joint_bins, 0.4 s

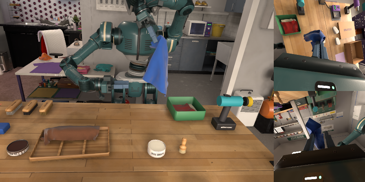R joints 42 43 -52 89 150 -55 -91, 475 -66 225, 0 100 4, -100 0 0, 34. L joints 134 2 -108 72 103 -105 -51, 502 57 458, 37 45 -81, 91 -37 20, 3. Torso joints 497. Base. Camera 1352 -60 604, -90 5 -43, 3 100 6

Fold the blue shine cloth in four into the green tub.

122 130 135 138 117 137 137 79 130 124 120 122 136 128 141 6 127 128 128 128
